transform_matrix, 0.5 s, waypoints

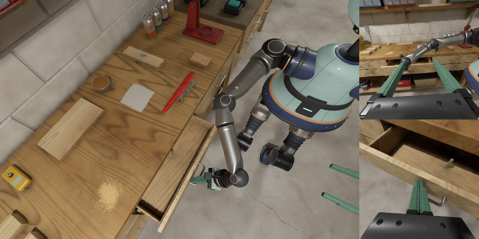R 615 -295 818, 28 -64 -71, -92 -39 -1, 0. L 467 65 1103, -4 -99 -16, -100 3 4, 80. Camera 740 -240 1664, -38 -28 -88, -50 86 -6
right matrix: 0.270 -0.922 0.277 0.615 -0.661 -0.387 -0.642 -0.295 0.700 -0.010 -0.714 0.818; gripper: 0.000
left matrix: 0.033 -0.999 -0.037 0.467 -0.165 0.031 -0.986 0.065 0.986 0.039 -0.164 1.103; gripper: 0.080

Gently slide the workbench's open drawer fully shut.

right matrix: 0.227 -0.941 0.252 0.615 -0.652 -0.339 -0.678 -0.375 0.723 -0.011 -0.690 0.817; gripper: 0.005
left matrix: 0.034 -0.999 -0.037 0.467 -0.166 0.031 -0.986 0.065 0.986 0.039 -0.164 1.103
